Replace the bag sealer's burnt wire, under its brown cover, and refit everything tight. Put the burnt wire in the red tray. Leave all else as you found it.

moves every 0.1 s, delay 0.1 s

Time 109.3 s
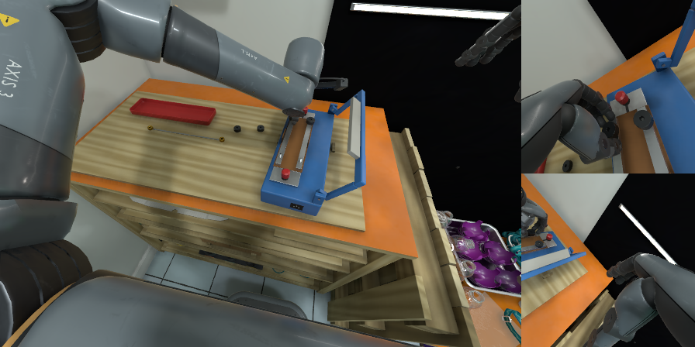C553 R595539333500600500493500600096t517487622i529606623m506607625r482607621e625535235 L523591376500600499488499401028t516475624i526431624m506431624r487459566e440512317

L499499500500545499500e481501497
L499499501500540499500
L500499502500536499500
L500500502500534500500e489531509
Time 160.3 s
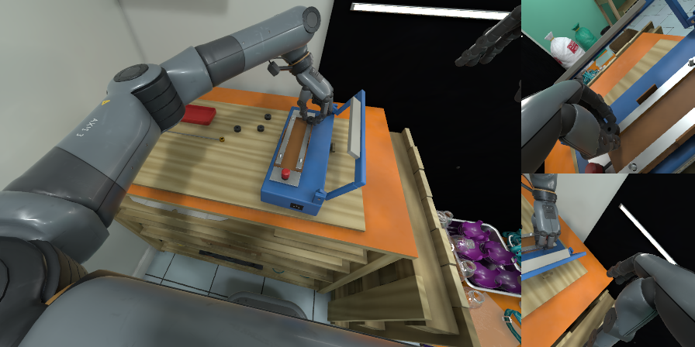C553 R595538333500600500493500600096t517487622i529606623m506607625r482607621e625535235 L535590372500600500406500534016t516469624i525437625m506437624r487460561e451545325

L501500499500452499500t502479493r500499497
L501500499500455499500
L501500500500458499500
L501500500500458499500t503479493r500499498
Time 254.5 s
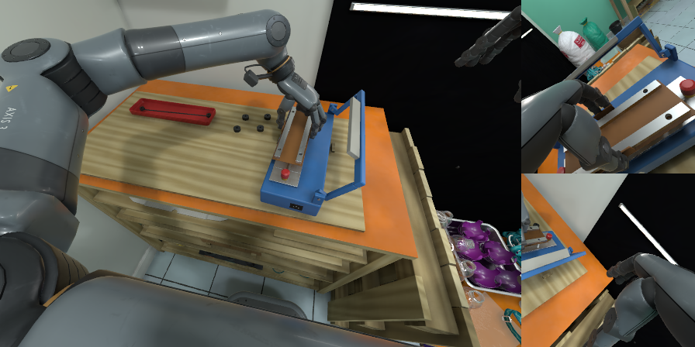C553 R595539333500600500493500600096t517487622i529606623m506607625r482607621e625535235 L523586355500600499405500530071t516497624i528409625m506409624r487458557e424536321

L500501500
hold
hold
hold
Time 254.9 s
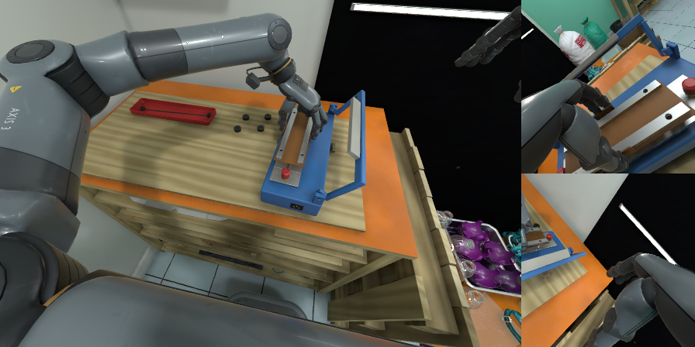C553 R595539333500600500493500600096t517487622i529606623m506607625r482607621e625535235 L523586355500600500405501530071t516497624i528409625m506409624r487458557e424536321

L499501500499500501500
L499503500498500501500
L499506500
L500507500
L500504500
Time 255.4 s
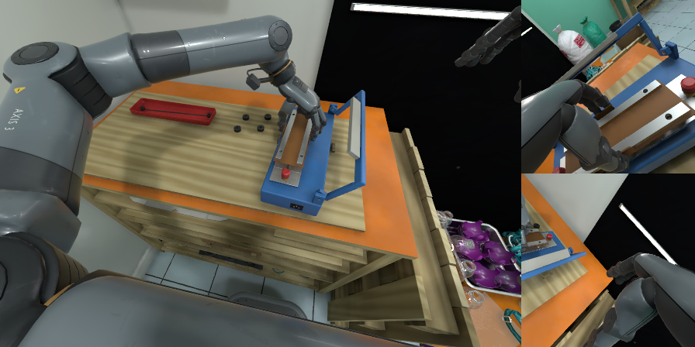C553 R595539333500600500493500600096t517487622i529606623m506607625r482607621e625535235 L523588355500600498405500530071t516497624i528409625m506409624r487458557e425537321

hold
hold
L500503500
L500506500
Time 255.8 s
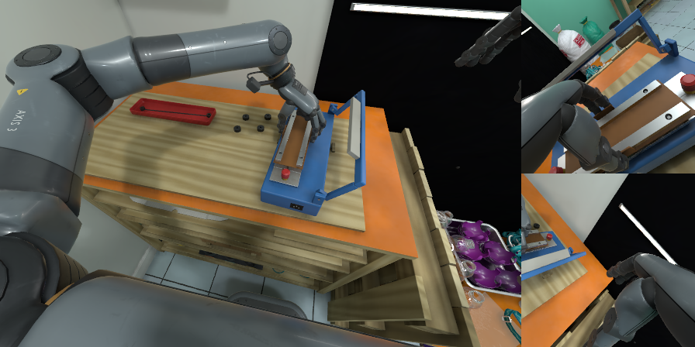C553 R595539333500600500493500600096t517487622i529606623m506607625r482607621e625535235 L523590355500600498405500530071t516497624i528409625m506409624r487458557e425538321

L499508500
L500507499
L500504499
hold
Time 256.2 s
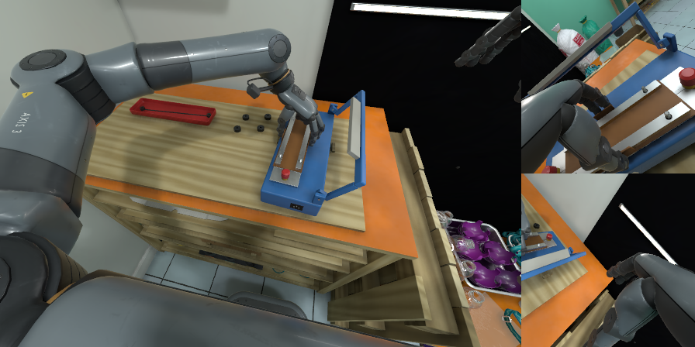C553 R595539333500600500493500600096t517487622i529606623m506607625r482607621e625535235 L523593355500600498405500530071t516497624i528409625m506409624r487458557e425539321

hold
Lt501492500i500504500m500505500
Lt500499500i500500501m500501500
Lt500501500i500499500m500499500
Lt500501500i500498500m500498500
Lt500502500i500498500m500498500
Lt500502500i500497500m500497500
Lt500504500i500496500m500495500r500501503
Lt500504500r500501505
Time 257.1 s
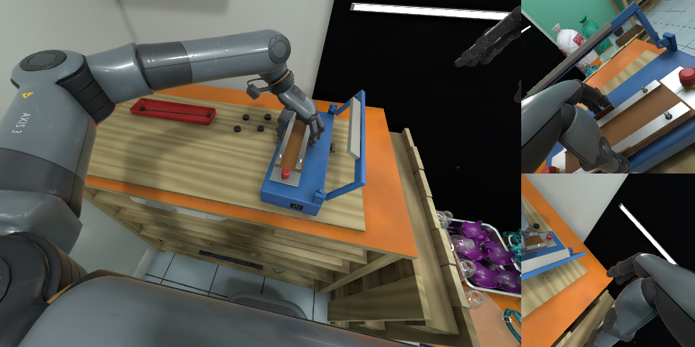C553 R595539333500600500493500600096t517487622i529606623m506607625r482607621e625535235 L523593355500600498405500530078t516500624i528406625m506406625r487458557e425539321

Lr500502506
Li500499499r500500506
L500496500r500500504
L500490500t501500500r500500503
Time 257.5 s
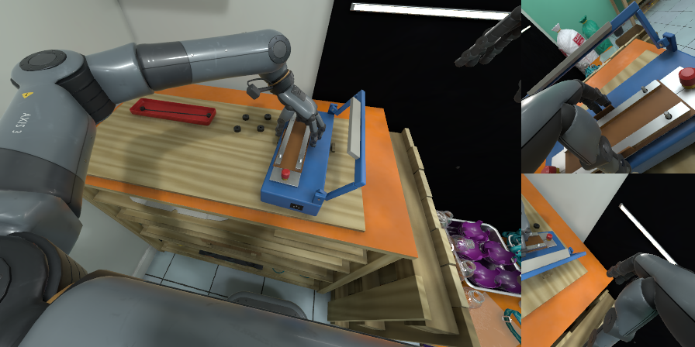C553 R595539333500600500493500600096t517487622i529606623m506607625r482607621e625535235 L523593355500600498405500530085t516504624i528403625m506402625r487460564e425539321

L500485500
L500484500
L500488500
hold
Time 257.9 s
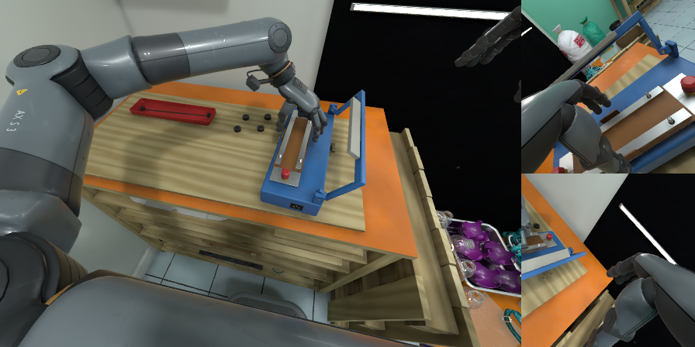C553 R595539333500600500493500600096t517487622i529606623m506607625r482607621e625535235 L523587355500600498405500530085t517504624i528402624m506402625r487460567e425537321

hold
hold
L495494505500495500500t500494500i499507500m500506500
L490489512500489500500t500489500i499512500m500511500e491491496
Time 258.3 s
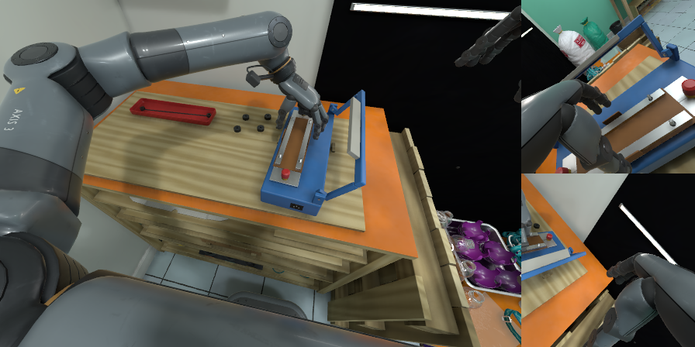C553 R595539333500600500493500600096t517487622i529606623m506607625r482607621e625535235 L523586355500600498404500529085t517504624i528402624m506402625r487460567e424536321

L482487522500482500500t500488500i499513500m500512500e486486493
L475490532500475500500t500489500i499513500m500512500
L470496538501471500500t500489500i499513500m500512500
L467503541501468500500t500490500i499511500m500512500
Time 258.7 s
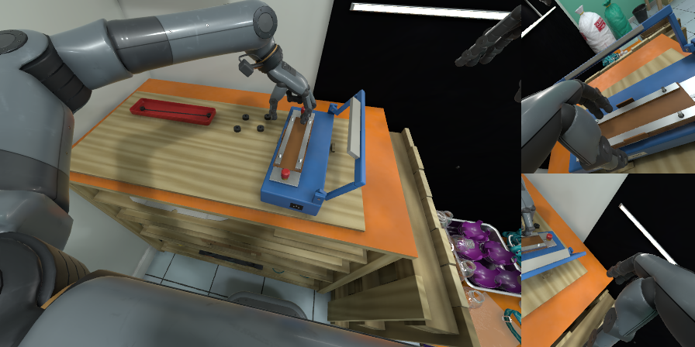C553 R595539333500600500493500600096t517487622i529606623m506607625r482607621e625535236 L514581367500600498400500498055t517490624i527419625m506417625r487460567e417532317

L468515540501468500500t500490500i500505500m500505500
L472527537501470500500t500498500i500503500m500505500
L479537528501475500500t500497500e495503498
L486543518501479500500t500499500m500501500
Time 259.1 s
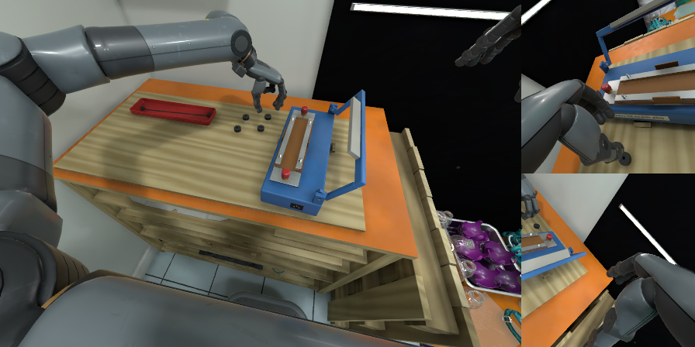C553 R595539333500600500493500600096t517487622i529606623m506607625r482607621e625535236 L501589383501600499412500453038t517481624i526427625m506427625r487460567e412532315

L493537509501486501500t500493499i500504500m500503499r500500499
L498528502501492501500t500498500i500501500m500501500r500499500
L500514500501496500500i500499500m500500501r500500501
Li500498500m500499500r500500501
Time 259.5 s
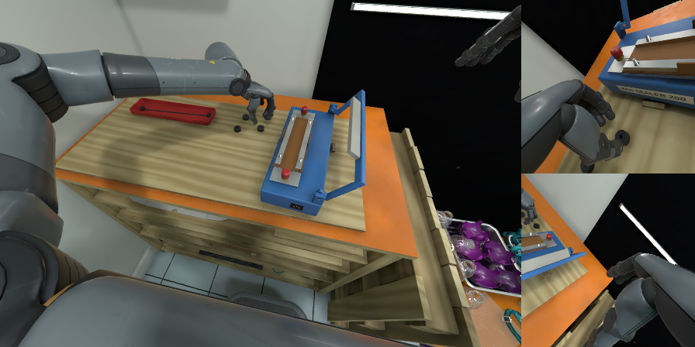C553 R595539333500600500493500600096t517487622i529606623m506607625r482607621e625535235 L498603387500600499422500438032t517477623i526430625m506429624r487459566e412535316

hold
hold
L499506500
L499511500
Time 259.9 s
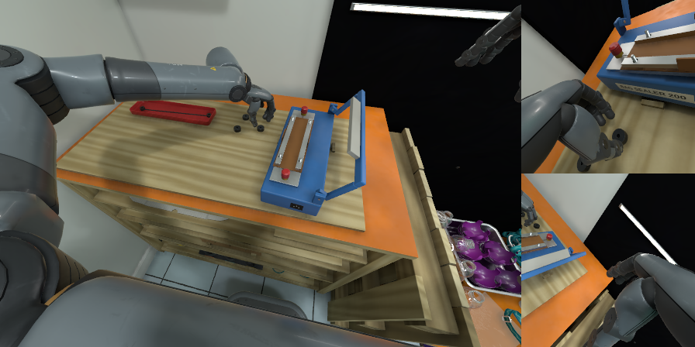C553 R595539333500600500493500600096t517487622i529606623m506607625r482607621e625535236 L498604387501600500422500437034t517478624i526428625m506428624r487460567e412536316

L499513500
L499511500
L499511499
L500509500
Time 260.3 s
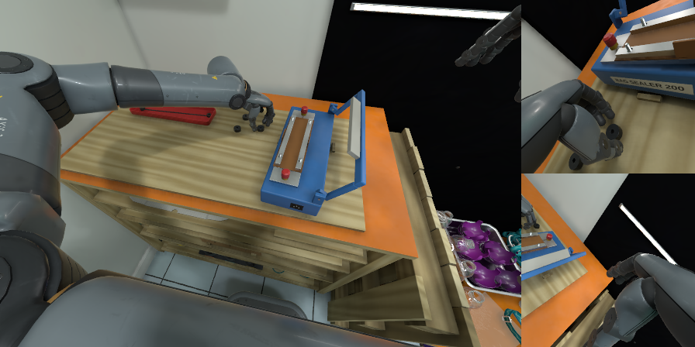C553 R595539333500600500493500600096t517487622i529606623m506607625r482607621e625535236 L498610387501600499422500437034t517478624i526428625m506428624r487460567e412538316

L500505500
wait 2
L500500500
Lt500496500i500502500m500502500
Lt500494500i500505500m500504500
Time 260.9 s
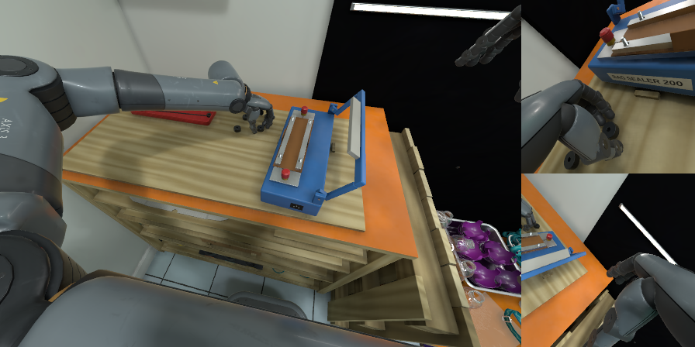C553 R595539333500600500493500600096t517487622i529606623m506607625r482607621e625535236 L498611387501600500422500437034t517478624i526428625m506428624r487460567e412539316

hold
Lt500495500i500505500m500504500
Lt500496500i500505500m500504500
Lt500496500i500505500m500504500
